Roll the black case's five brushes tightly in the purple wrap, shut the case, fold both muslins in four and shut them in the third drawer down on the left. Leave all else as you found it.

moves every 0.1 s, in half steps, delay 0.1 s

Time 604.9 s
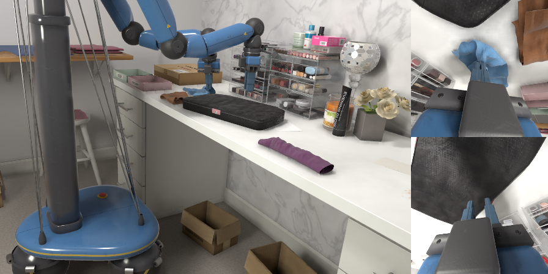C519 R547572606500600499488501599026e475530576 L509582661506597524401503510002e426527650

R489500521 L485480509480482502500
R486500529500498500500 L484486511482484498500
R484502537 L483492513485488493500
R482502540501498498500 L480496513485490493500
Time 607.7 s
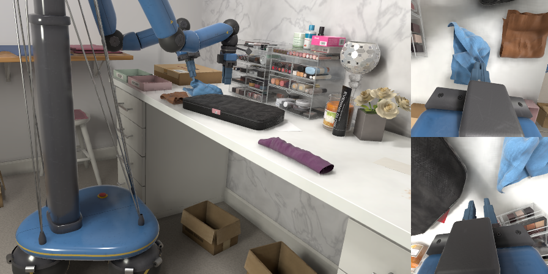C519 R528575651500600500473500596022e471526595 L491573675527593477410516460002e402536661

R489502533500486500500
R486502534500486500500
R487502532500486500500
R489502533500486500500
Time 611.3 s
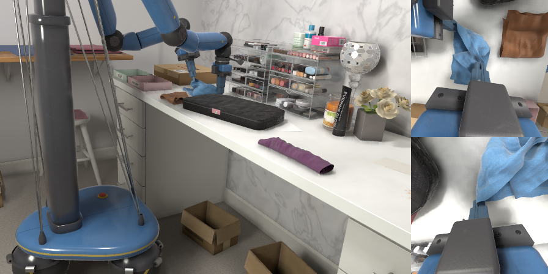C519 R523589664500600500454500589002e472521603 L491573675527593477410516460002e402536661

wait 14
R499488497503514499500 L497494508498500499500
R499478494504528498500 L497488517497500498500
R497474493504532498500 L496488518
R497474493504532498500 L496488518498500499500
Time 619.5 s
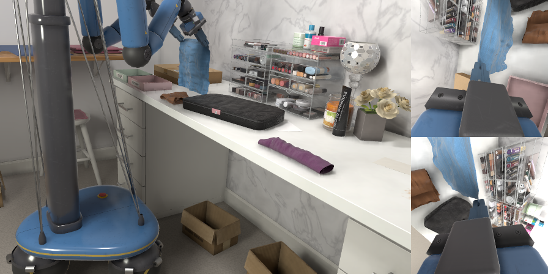C519 R503535648554577534566436540002e443539572 L475535693572570494435564460002e383539655

R498526499498500503500 L498526499498500503500
R500524500497500505500 L499524502498500503500
R505518503497500505500 L504518505497500505500
R513514506497500505500 L512514507497500505500
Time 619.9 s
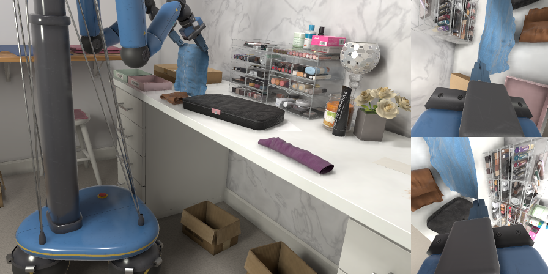C519 R503540648552579532567439541002e442539570 L475540693570571493433562459002e381539653

R516512508497500505500 L515512510499500506500
R515514510497500505500 L515514510499500506500
R516512508497502505500 L514514511497498505500
R516512508498500503500 L514512511497498505500
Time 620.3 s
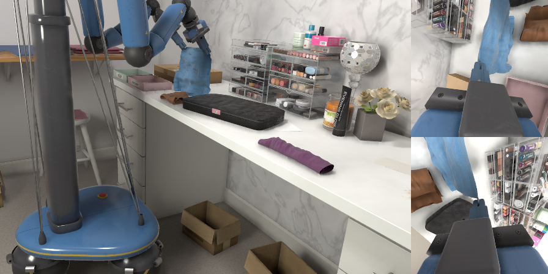C519 R506544650549582530570443543002e444538573 L479544695567574491430558458002e385539656

R514514509497500505500 L514514509499500506500
R514514509497500505500 L514514509499500506500
R515516507497500505500 L512516510499500506500
R515516507497500505500 L512516510499498506500
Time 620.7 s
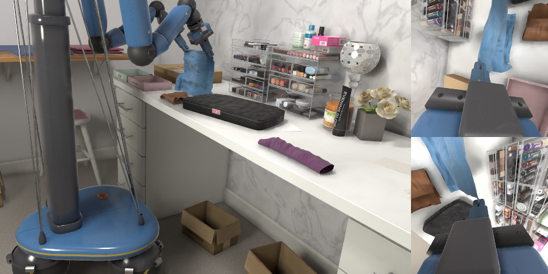C519 R509547652546584528572446544002e447538576 L482547697563577489428554456002e389539659

R514516509497500505500 L515516510499498506500
R514516509497500505500 L514516509497500505500
R514516509497500505500 L514516509497500505500
R514516509497500505500 L512516510499498506500
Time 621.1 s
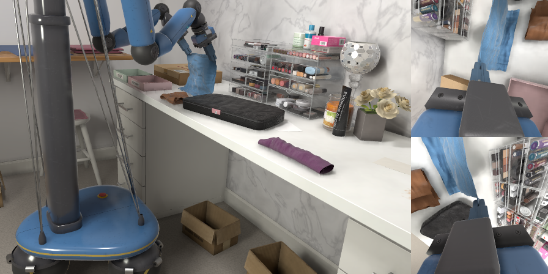C519 R513551654542587526574451545002e449537579 L485550699560579488426550455002e392538661

R514516509497500505500 L512516510499498506500
R515516507497500505500 L514516509499500506500
R515516507497500505500 L514516509499500506500
R515516507496500507500 L514516509497498508500
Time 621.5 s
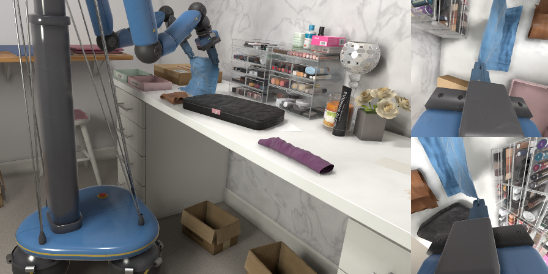C519 R516555656539589524576455547002e452536582 L488554701557581487424545454002e396537664

R512516507496500507500 L512516510497498508500
R512516507497500505500 L511518509499500506500
R513518506497500505500 L512518507499500506500
R513516506496500507500 L512518507499498509500
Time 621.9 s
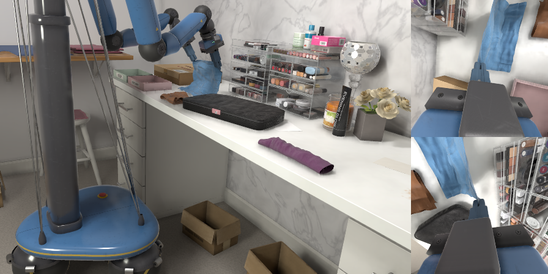C519 R519559658534592521578460548002e455535585 L491558703552584485422540452002e399536666

R514516509496500507500 L514516509499498509500
R514518509497500505500 L514516509499500506500
R515516507497500505500 L512518507499500506500
R513516506496500507500 L511516509497498508500
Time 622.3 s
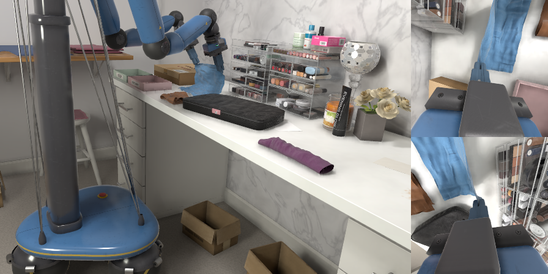C519 R522563660530594518580465549002e458533588 L494562704548586484420535451002e404535669

R512518507496500507500 L512516510497498508500
R514518509497500505500 L515518510500498507500
R516518508497500505500 L514520509500500507500
R516518508496500507500 L514518509499500509500
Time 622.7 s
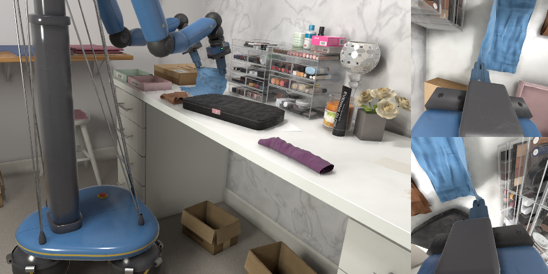C519 R525567661525595515581470550002e461531591 L497567706543589483419530450002e408533671

R514520509496500507500 L514520509499498509500
R514518509497500505500 L512518510500498507500
R507510504498500503500 L506510506500500504500
R502502501
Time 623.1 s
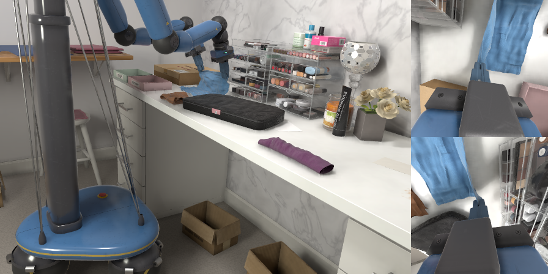C519 R528571663521597513583475551002e465528595 L500571708538591483417525449002e412531674

hold
R499498497
R499498497
R494498494 L495500497
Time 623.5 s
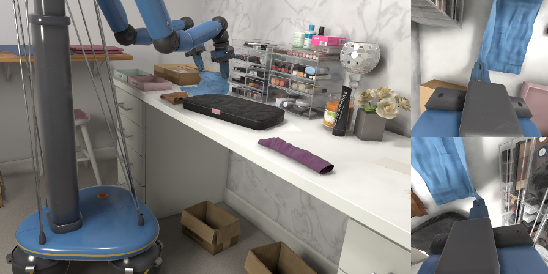C519 R528571663521597513583476551002e466528595 L500571708538591483417524450002e413531674

R489498491501500498500 L490500494501500498500
R486496489502502497500 L486498491504500498500
R485494490502502497500 L485496490
R485496490 L485498490501500498500
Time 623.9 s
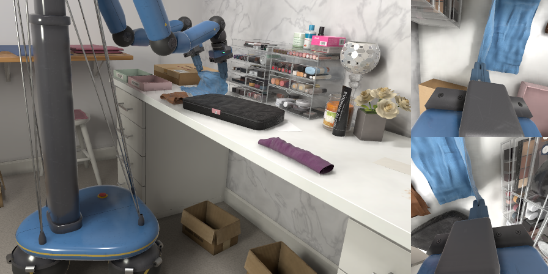C519 R526571662522597513583474550002e464530593 L498571707539591484417526450002e411532673

R486498489501500498500 L486498491502500497500
R484502488502500497500 L485504490502500497500
R481506488503500495500 L483506489503500495500
R481508488503500495500 L481508488503498495500
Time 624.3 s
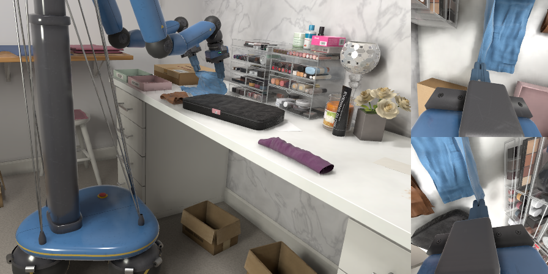C519 R522571659525596515582471549002e460532590 L495571704541590485418529450002e407534670

R482508487503500495500 L481508488503498495500
R482508487503500495500 L481508488505500496500
R482510487503500495500 L483510489505500496500
R485512490503500495500 L485512490505500496500
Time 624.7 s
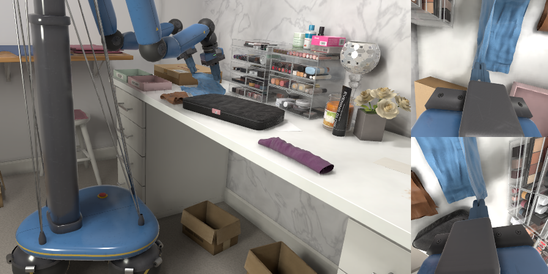C519 R518573657529594517581467549002e455535585 L491573702545589488420534451002e400536666

R485514490503500495500 L486514491505500496500
R488516490503500495500 L486514491505500496500
R488516490504500493500 L486516491506498494500
R486514491504500493500 L486516491506498494500
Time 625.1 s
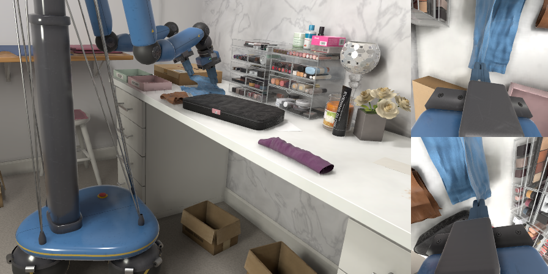C519 R515576655532593520579462548002e451537580 L488576700548587491421538452002e395538662

R486514491503500495500 L486514491505498496500
R485516490503500495500 L486514491505500496500
R486516489504500493500 L486516491506500494500
R488518490504500493500 L488518493508498495500
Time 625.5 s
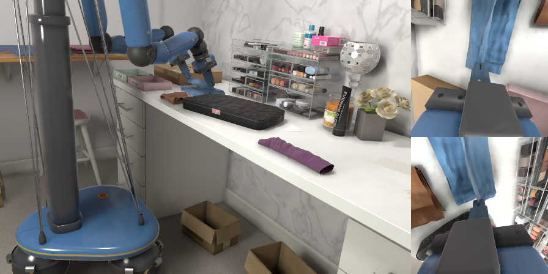C519 R512580653536590522577457547002e447538575 L485580698551586494423543453002e389539658

R488520493503500495500 L488520493507498497500
R488520493503500495500 L488520493505498496500
R488520493503500495500 L488520493505498496500
R488520493503500495500 L488520493507498497500
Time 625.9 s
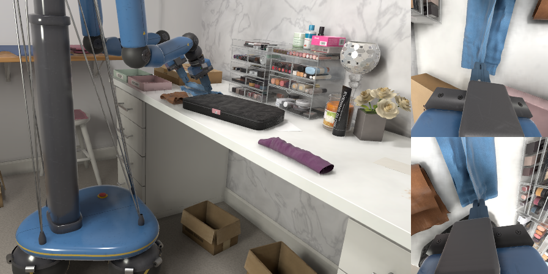C519 R509584651540588525575453545002e443539570 L483584696554584499425547454002e384539655

R489522491503500495500 L490520494507498497500
R493518493503500495500 L492518495505498496500
R495516497502500497500 L493516496504500498500
R497516498502500497500 L497516498504500498500
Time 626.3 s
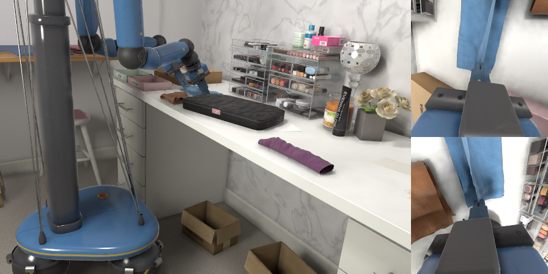C519 R507588649544586527574449544002e440539566 L480588694556583503427551455002e379539652

R497514498502500497500 L497516498504498498500
R497508498
hold
hold
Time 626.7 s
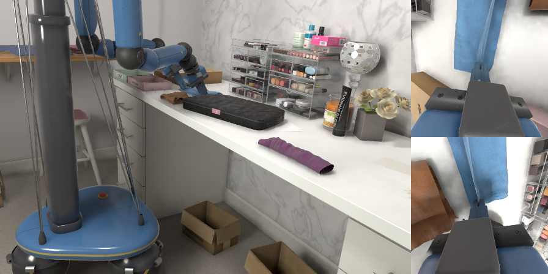C519 R506591649545585528573447544002e439539564 L480591694557582505428553455002e378539651

hold
R500498500499500502514 L499500502499500502514
R498498499496500502500 L497500501498500503500
R497498498495500504500 L496498500497500505500
R497498498497500505500 L495498497499500506500
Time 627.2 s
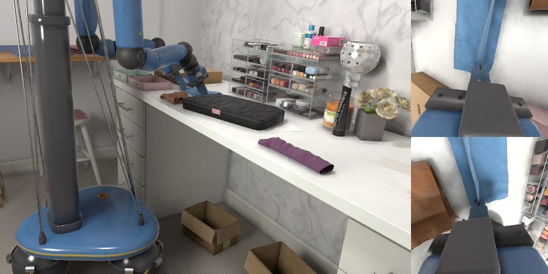C519 R506591649544586527573448544002e440539565 L480591694556583504427551455002e378539651

R498498496497500505500 L497498498499500506500
R497498498497500505516 L497498498497500505519
R494500499495500508500 L494498499495500508500
R495500497493500512500 L493498496493500512500
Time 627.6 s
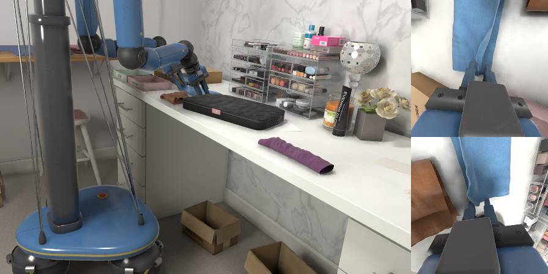C519 R505591648541588524575453546030e440539566 L479590694552585502425547454030e379539652

R493500496491500514500 L493498496493500512500
R493498496491500514500 L493498496493500512500
R493498496493500512500 L493500496491500514500
R492498495493500512500 L493498496491502514500
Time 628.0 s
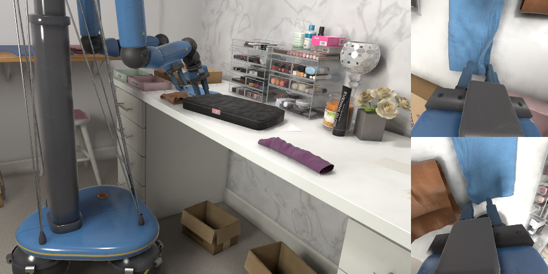C519 R504591648532593519579463548032e443539569 L477590693544590497421538452032e382539653

R490498494493500512500 L492498495493500512500
R490498494493500512500 L490498494493500512500
R490498494493500512500 L490498494493500512500
R490496494493500512500 L490496494494500510500
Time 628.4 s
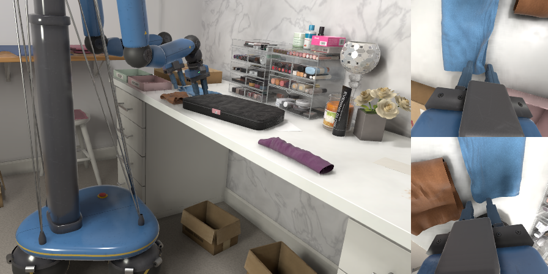C519 R502590646524596514582473550032e445539572 L475590692536593492418527450032e386539656

R493488496495500508500 L493488496496500507500
R497480498 L497480498498500503500
R498478499499500502500 L498478499498500503500
R497478498499500502500 L498478499
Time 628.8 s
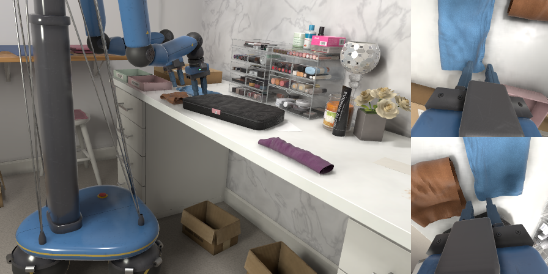C519 R500588646518598510583480551032e446538573 L474587691531595488417521449032e387539657

R498478499499500502500 L498476499
R498478499499500502500 L498476499499500502500
R498476499499500502500 L497478498
R498478499499500502500 L499480497499500502500
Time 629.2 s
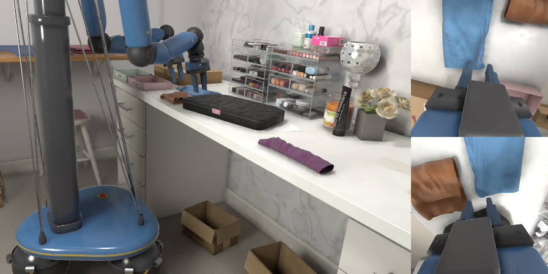C519 R500583645516598509584481551032e446538574 L473582691529595488416519449032e389539657

R498488499499500502500 L499488497
R500496500
hold
hold
